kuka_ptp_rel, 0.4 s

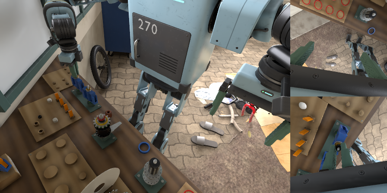R joints 65 65 -77 130 70 -87 121, 308 -276 944, 1 0 -100, -84 -55 0, 12. L joints -10 107 27 126 109 -88 42, 307 380 1149, 0 0 -100, 0 -100 0, 110. Torso joints 520. Base. Camera 626 336 1427, -60 -40 -69, -62 78 8

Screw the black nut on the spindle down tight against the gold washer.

R: PTP_REL {A1 -2.17, A2 -0.24, A3 2.40, A4 0.08, A5 -0.48, A6 -0.92, A7 25.18}
R: GRIP(27.3)
L: PTP_REL {A1 -0.06, A2 0.03, A3 0.00, A4 -0.03, A5 0.00, A6 0.03, A7 -0.02}
